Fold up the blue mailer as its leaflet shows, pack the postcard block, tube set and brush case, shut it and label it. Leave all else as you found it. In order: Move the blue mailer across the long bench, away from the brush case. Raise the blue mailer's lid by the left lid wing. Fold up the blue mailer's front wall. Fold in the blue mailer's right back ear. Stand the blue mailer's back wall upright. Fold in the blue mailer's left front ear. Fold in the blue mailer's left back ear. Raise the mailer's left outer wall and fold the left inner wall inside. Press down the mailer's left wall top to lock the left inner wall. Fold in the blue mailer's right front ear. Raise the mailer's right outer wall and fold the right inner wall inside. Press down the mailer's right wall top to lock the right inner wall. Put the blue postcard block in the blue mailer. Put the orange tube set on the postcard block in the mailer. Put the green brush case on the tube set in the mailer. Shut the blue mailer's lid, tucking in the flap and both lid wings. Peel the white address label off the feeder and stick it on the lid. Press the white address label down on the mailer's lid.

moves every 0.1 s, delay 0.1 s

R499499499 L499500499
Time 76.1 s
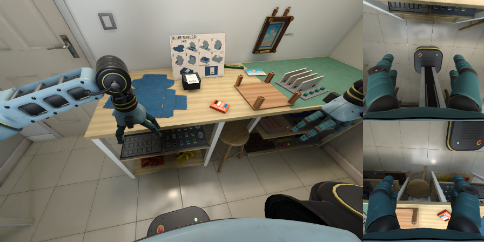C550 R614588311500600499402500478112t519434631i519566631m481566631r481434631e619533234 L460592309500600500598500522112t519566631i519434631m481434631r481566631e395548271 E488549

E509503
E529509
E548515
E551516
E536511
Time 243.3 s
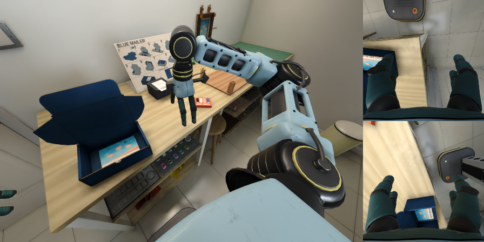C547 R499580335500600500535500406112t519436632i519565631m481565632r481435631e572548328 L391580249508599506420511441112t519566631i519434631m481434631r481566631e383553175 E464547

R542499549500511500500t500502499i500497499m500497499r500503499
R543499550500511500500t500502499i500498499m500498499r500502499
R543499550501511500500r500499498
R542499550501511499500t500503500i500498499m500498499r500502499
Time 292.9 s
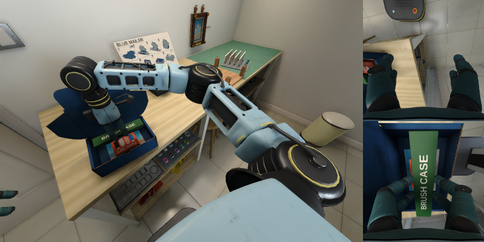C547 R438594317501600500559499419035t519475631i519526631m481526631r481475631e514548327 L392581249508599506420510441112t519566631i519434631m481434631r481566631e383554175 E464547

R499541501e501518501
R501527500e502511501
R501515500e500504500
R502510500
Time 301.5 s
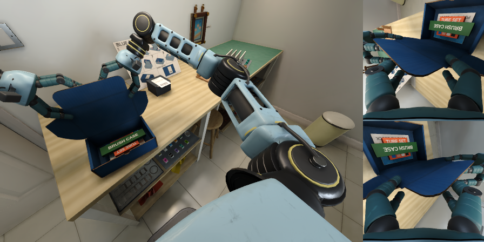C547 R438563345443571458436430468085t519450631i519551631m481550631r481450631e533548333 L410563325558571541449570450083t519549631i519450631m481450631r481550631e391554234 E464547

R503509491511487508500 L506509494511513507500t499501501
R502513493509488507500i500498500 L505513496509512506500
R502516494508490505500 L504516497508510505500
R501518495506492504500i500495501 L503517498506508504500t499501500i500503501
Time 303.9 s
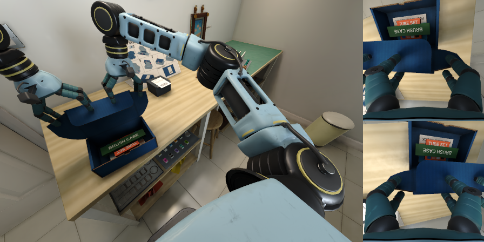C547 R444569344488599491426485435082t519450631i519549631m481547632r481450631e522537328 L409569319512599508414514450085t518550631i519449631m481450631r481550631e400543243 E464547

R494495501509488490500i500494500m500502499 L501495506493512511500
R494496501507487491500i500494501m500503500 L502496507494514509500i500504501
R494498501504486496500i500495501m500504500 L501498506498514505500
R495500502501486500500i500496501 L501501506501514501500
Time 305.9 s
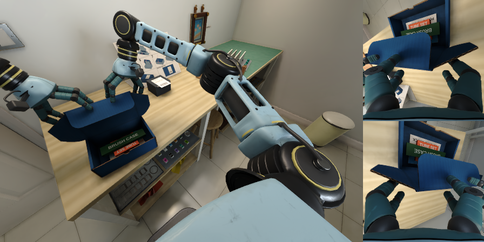C547 R443572344471590468437457435088t518448631i519552630m481552631r481450631e525543331 L410572321540590517418543461087t518552631i519448631m481450631r481550631e396548240 E464547

R501509496485505504500t501503501i500497501 L503509498499495485500i500504501
R500509496484505505500 L503509498500495484500t502496500
R499509496485504506500t501504501i500493502m500496501r500506501 L504509499501497484500
R498509496486502507500t501507501i500488501m500490501r500511501 L504509500502498485500t502495501i500505501
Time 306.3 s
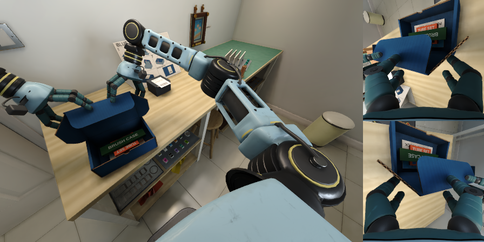C547 R443574343466583455437444445088t518447631i519552631m481550631r481450631e526548332 L410574320553583518428556458088t518552630i519448631m481450631r481550631e394552239 E464547

R497508496487501507500 L504509501502499485500
R497508497488500507500e502512500 L504508502502499487500t500495501i500506501
R498508498 L503507502502499490500t500495501
R498506499495501503500
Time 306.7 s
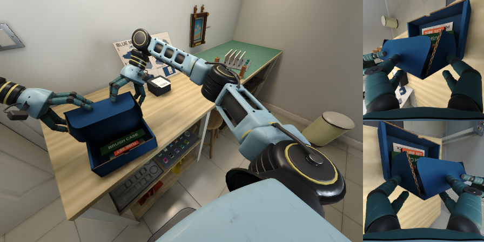C547 R442576342460573444442433454083t519450631i519549631m481541632r481460632e527552333 L411576320565573520438567459086t520550631i519448631m481450631r481550631e394557238 E464547

R499504499498501501500t500503500i500492501m500501500r500499500 Lt499496501i500507501
Rt500501500i500494501m500504500r500497500 Lt499497501
Rt499500500i501496501m500505500r500495500 Li500508501
R499503499t499499500i501497500m500505499r500495499
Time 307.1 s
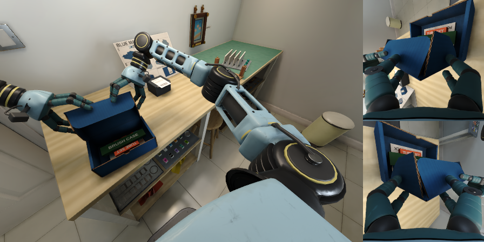C547 R442576342459571443443431456083t519451631i519550631m481543632r481459632e528553333 L412576320567571521440569459085t519550631i519448631m481450631r481550631e393559238 E464547

Ri501497500m500504499r500496499 Lt499497501
Ri501497500m500503499r500497499 Li500509501
Ri501498501m500503500r500497500 L502502501500500500500
R500503498501500500500t500500501i501498501 L503503500501500500500
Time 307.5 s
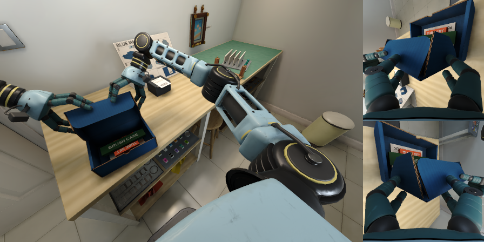C547 R442577342458570443442431457086t518449631i519551631m481547631r481455631e528553333 L412576320567571521440569459085t519550631i519448631m481450631r481550631e393558238 E464547

R503503494505500503500i501498501 L506504497505501503500i500509501
R506504489509499506500t500501500 L509505492509502506500i500510501
R508505485513499508500t500505500i501492501m500495500r500504500 L511505488513502509500e482511473
R510505484515499509500t500508501i501488501m500492501r500508501 L512506487514503510500
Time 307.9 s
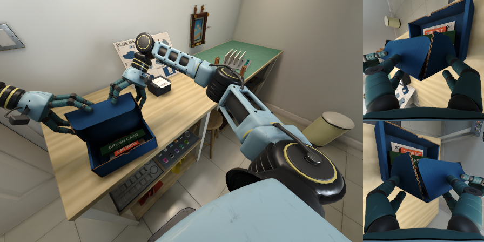C547 R443577340456572447445431452089t518447631i519552631m481549632r481453631e532554333 L413577319565572524437569463085t519550631i519449631m481450631r481550631e392560235 E464547

R510506484515499509500i501488501m500492500 L513507487515503511500
R510508484515498509500i501489501r500505500 L512509487515503511500i500510501
R509509484515498510500t500505501i501489501 L512510486515502511500i500510501
R509509484515498510500t500503500i501492501m500501500r500499500 L513510486514502510500i500510501
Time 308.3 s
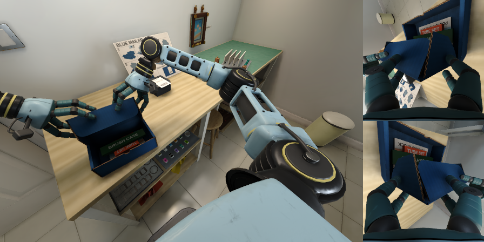C547 R446578336449575459453435440084t518450631i519550631m481541632r481460632e543556335 L416578315556575534428565476084t519550631i519450631m481450631r481550631e386563225 E464547

R509511484515498510500t500502500i501494501m500504500r500497500e530502497 L512511487515502510500
R509512485515498510500t500501500i501496501m500505500r500495500 L511512488515502511500
R509512486515499510500i501497501m500505500r500495500 L511513488515502511500e493507472
R508513486515499510500t501501501i501498501m500504500r500496500 L511514489515501511500
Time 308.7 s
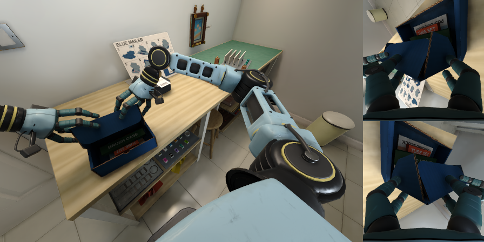C547 R449581331441575471462442428084t518449631i519550631m481545632r481457632e554556334 L419580310548575546420558488084t518550631i519450631m481450631r481550631e383566216 E464547

R508513487515499510500t501501500i501499500 L510515490515501511500
R507514488516498509500m500503500r500498500 L510516490515502511500
R507514488515498509500t500504501i501496500m500499500r500501500 L509516491514502511500
R506514489514498509500t500506501i501494500m500496500r500504500 L509515491513502511500t500496500
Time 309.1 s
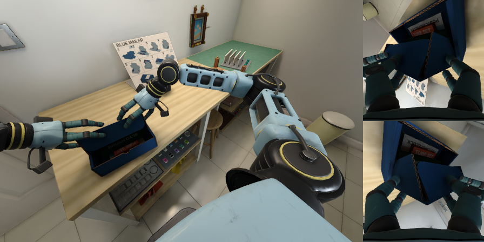C547 R452585328433573483468452418086t519448631i519550631m481548632r481454632e563558332 L422585307539572557413549498083t518550631i519451631m481450631r481550631e381568206 E464547

R504510492510499506500t500505501i501495500m500496500r500503500 L507511494510501508500i500508501
Ri501496501
R501502497t500503501i501498501m500501500r500499500
Ri501499501m500502500r500498500
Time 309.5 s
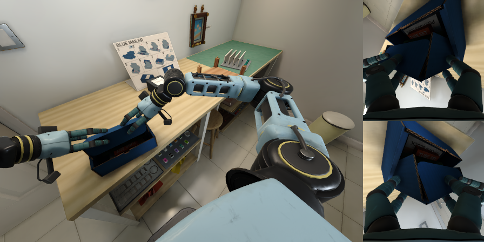C547 R453588326429570490472459413083t518448631i519548631m481545632r481457632e568559330 L423588305533569564409541503083t518551631i519452631m481450631r481550631e381569200 E464547

R500500499t500502500i501500500m500503500r500497500 Lt501495501i500506501
Ri501501500
R500501499502501500500t500505500i501498500m500499500r500502500 L501502500500499502500
R502504497506502498500t500506501i501497500m500497500r500504500 L502505498500498506500
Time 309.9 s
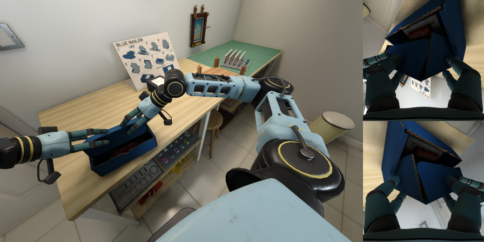C547 R453588325429570490472459413085t518447631i519548632m481546632r481455632e568559329 L424588305533569564409541504083t519551631i519451631m481450631r481550631e381570200 E464547

R503506496510504497500i501497500r500503500 L503507497500496510500i500505501
R504507495512505495500t500504501i501499500m500499500r500500499 L503508496500495513500i500505500
R504508495512504494500t500502501i501500500m500501500r500498500 L504508496499496514500
R503508495510503493500t500501500m500502500r500497500 L504508496498497513500
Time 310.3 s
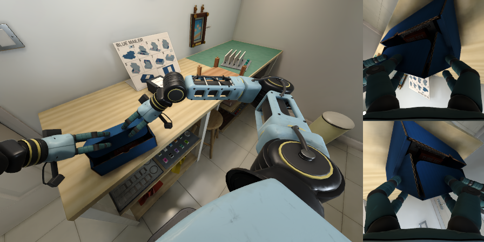C547 R454590324431572500468469410081t518450632i519548631m481545632r481457631e568558330 L424590303524572565405531500081t519549631i519451631m481450631r481550631e380569200 E464547

R503509496509502493500t500499500m500503500r500497500 L504508496496498511500
R502509496508502492500t500499499i500502499m500505499r500494499 L503508497496498510500i500503500
R504508497506501490500m500505499 L502507496494499508500t499500500
R507506498502499488500i500501500m500506499 L499505493490501505500t499502500i500502501
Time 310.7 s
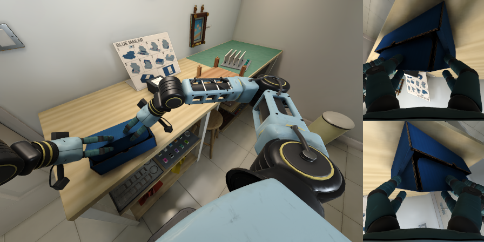C547 R455593323437577509464481409084t518450631i519550631m481547631r481453631e566558330 L425593302513577562402519497077t519547632i519453631m481450631r481550631e381568203 E464547

R510505499498498486500r500498500 L496504491486502503500t500503499i500501500
R512504500495497485500m500505499 L495503490484502501500m500501500
R510503500495497484500i500498501m500503500 L496503491483502501500i500502500
R507503500496497483500 L498503494483502502500t500501500i500500501
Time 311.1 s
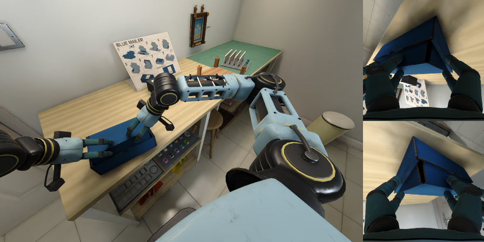C547 R459595323448585506463484409085t518450631i519551631m481553630r481450631e562557331 L424595299512586550401516496080t519549631i519453631m481449631r481550631e381567206 E464547

R503503499497497483500i500499500m500499501 L499502497483503503500i500498500
R501503500498497483500 L500502499484503504500i500497500
R500503500499496483500m500497501 L500503500484504504500
R499503501499495483500m500496501 L500504501484505505500
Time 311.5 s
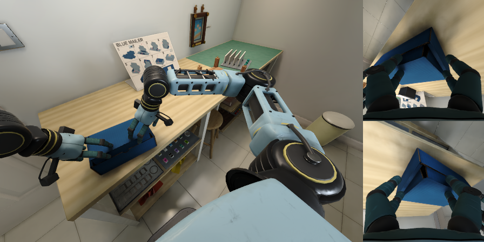C547 R460596323463593501463487408084t518450631i519550631m481554631r481450631e555555333 L424596298511593535401513497082t519550631i519451631m481450631r481550631e382565214 E464547

R498504501500495484500 L500504502485506505500
R497505501500494484500m500495500 L500504503485506505500
R497505502500494485500 L500505504486506505500
R496505502501495485500m500495500 L500505504487505506500
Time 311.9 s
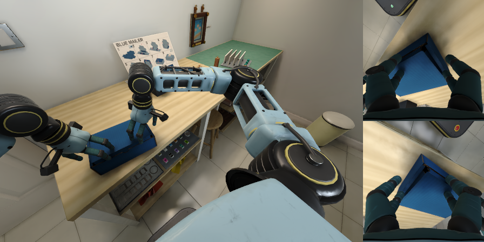C547 R460598323483599498467493406084t518450631i519550631m481552631r481450631e545553334 L423597298507599515400507502084t519550631i519450631m481450631r481550631e385562223 E464547

R496506502501495486500 L499506504487505506500
R496506502502495487500e470492497 L499506504488505506500
R497505502501496489500e476494497 L499505503490504505500
L500503502
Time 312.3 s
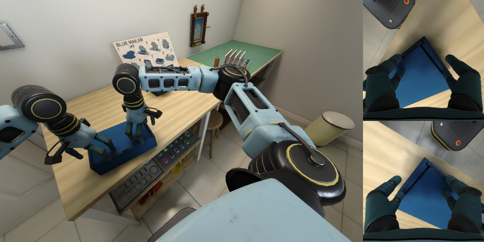C547 R459599324497600498472497404084t518450631i519550631m481550631r481450631e536552334 L423599299502600502400502506084t519550631i519450631m481450631r481550631e389561231 E464547

hold
Rm500498501
hold
R500502500
hold
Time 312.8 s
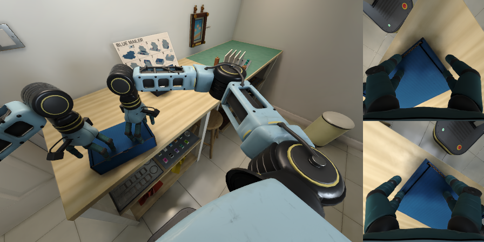C547 R458600325503600499474500404084t518450631i519550631m481550631r481450631e532550334 L422599300499600497400499508084t519550631i519450631m481450631r481550631e391560234 E464547

hold
R500501500 L500500500e499495499
R500495500 L501495500e499488500
R500489500500501500500 L500488499500499499500r500499501e498484499
R502485499500507501500m500499500 L500483495501493497500e496487495
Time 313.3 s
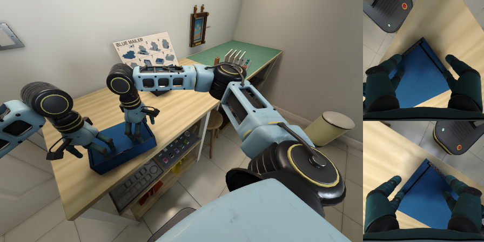C547 R458599325503600499474500404084t518450631i519550631m481549631r481450631e532550333 L422599300499600497400499508084t519550631i519450631m481450631r481550631e391558234 E464547

R505485498500514502500m500501500 L499481489502487496500e492492487
R507487498499520502500 L499483484503481494500e489497481
R507489498499522502500 L498484483503479494500e489499481
R506489499499523502500 L497485483502478493500e489498479
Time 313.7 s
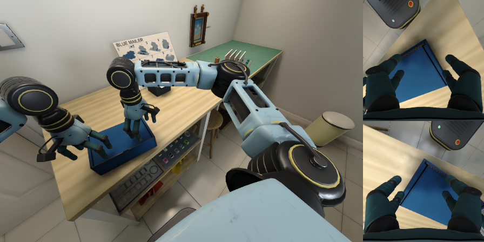C547 R460595324501600498459499409084t518450631i519550631m481549632r481450631e534549333 L422593297504600499400504493084t519550631i519450631m481450631r481550632e389555230 E464547

R506489499499523502500 L497485483502478493500r500500499
R506489498499523503500 L498484483502478493500
R507489498499523503500 L498484483503478494500
R507489498498523503500 L498484483503478494500r500501500
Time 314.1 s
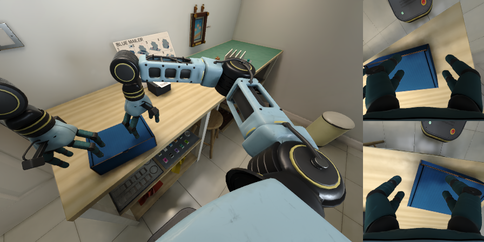C547 R461591324498600497437496423084t518450631i519550631m481549632r481450631e537547333 L422588291511599504406512469084t519550631i519450631m481450631r481549631e385554223 E464547

R507489498498522502500 L496485481502479494500t500506500i500494500m500494500r500506500
R507489499498522502500 L491487477502482495500t500514501i500484500m500484500r500517500
R508490499499522502500t500507500i500494500m500496499r500506500 L485489472501485497500r500515500
R513489502501518502500t500513500i500488500m500490499r500512500 L475492464499490499500t500509500
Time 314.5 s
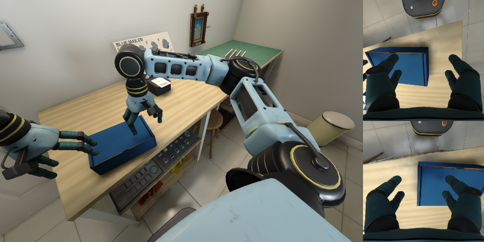C547 R463587324495600496419493441084t518450631i519550631m481549632r481450631e541547333 L420583285516598511416519449103t519560632i519440632m481440632r481560631e382554215 E464547

R520488507502513501500t500513500i500488500m500489500r500512500 L468495457498494501500t500504499
R531486515505504500500t500512500i500488500m500488500r500512500e529495498 L462497453497497503500
R540485522507497499500t500512500i500488500m500488500r500512500e535495496 L460498451497499503500
R548484527509492499500t500512500i500488500m500488500r500512500e542495493 L459498451497499504500
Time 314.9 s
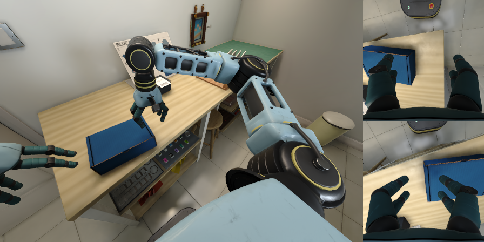C547 R470584327493600500412493452055t518466631i519537631m481537631r481463631e548546333 L409582272514598511420517442112t519566631i519434631m481434631r481566631e380554200 E464547

R549484528509490498500t500511500i500488500m500488500r500512500 L459498450497499504500
R536489520506492498500t500505500i500493500m500489500r500510500 L459497450497499504500
R521494511504495498500t500504500i500494500m500495500r500505500 L461498453497500503500
Rt500503499i500496499m500496499r500504499 L472499466497500502500
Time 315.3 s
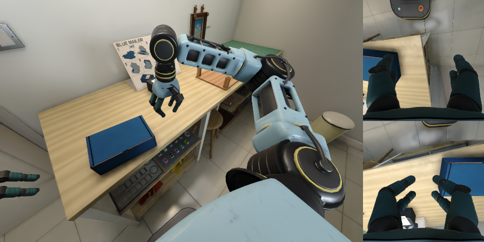C547 R483579335493599507417498445032t518477631i519525631m481525631r481475631e561545331 L397581258510599509421514441112t519566631i519434631m481434631r481566631e380554182 E464547

Rt500510497i500485495m500486495r500514495 L484499481
Rt500503499i500494498m500493498r500506498
Rt500507498i500487496m500487496r500513496 L499499498499500501500
Rt500495502i500506503m500506503r500494503
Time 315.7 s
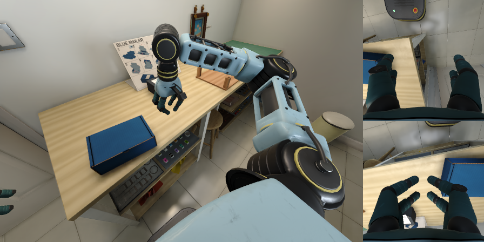C547 R485579336494599509418500443015t518484629i519515629m481515629r481485628e562545331 L390581250509599507420511441112t519566631i519434631m481434631r481566631e383554175 E464547

Ri500507503r500493503 L501500499
R501499504500503503500m500509503
R502500514500508508500i500504501
R503500523500513513500
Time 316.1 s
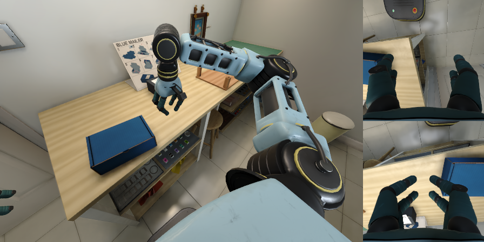C547 R485579337493599509417499444024t518479631i519520631m481520631r481480631e562545331 L390581249509599506420511440112t519566631i519434631m481434631r481566631e383554175 E464547

R504501528500517516500
R505501529500518517500
R505501529500518517500
R504501529501518517500
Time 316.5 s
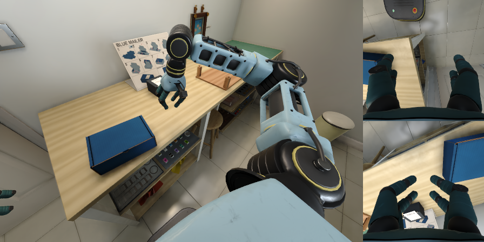C547 R485579345480597511410486458025t518479631i519521631m481521631r481479631e569548329 L390581249509599506420511440112t519566631i519434631m481434631r481566631e382554174 E464547

R504501529501518517500
R504501529501518517500
R504500529501518517500
R504501529501518517500
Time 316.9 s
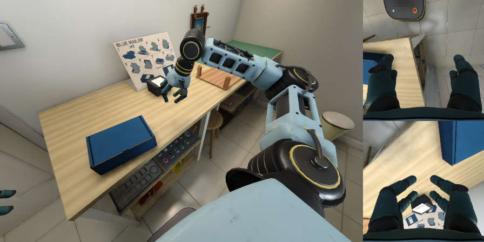C547 R486580356463591517408467479025t518479631i519521631m481521631r481479631e576550325 L390581249509599506420511440112t519566631i519434631m481434631r481566631e382554174 E464547

R503501529501518517500
R504501529500518517500
R504501529500518517500
R504502530501518518500
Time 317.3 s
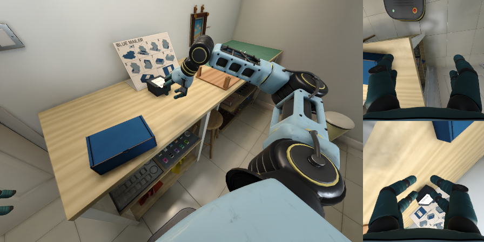C547 R487580366451583527414450498025t518479631i519521631m481521631r481479631e582552322 L390581249509599506420511440112t519566631i519434631m481434631r481566631e382554175 E464547

R503504531501518517500
R503506533501519517500
R503507534501518517500
R504507535501518517500
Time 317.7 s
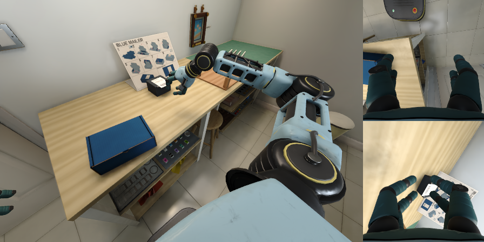C547 R487581377443573538426434514026t518479631i519521631m481521631r481479631e585554320 L390581249508599506420510440112t519566631i519434631m481434631r481566631e382554175 E464547

R504507535501518517500
R503507536500518517500
R503508536500518517500
R501511535502518517500
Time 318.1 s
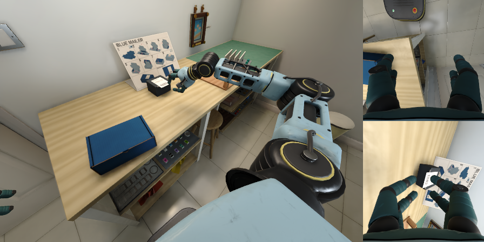C547 R488584390439561550444422528026t518479631i519521631m481521631r481479631e586556319 L390581249508599506420510440112t519566631i519434631m481434631r481566631e382554175 E464547

R498515534504516518500
R493524532507512518500
R487535530511508518500
R485536522511504515500
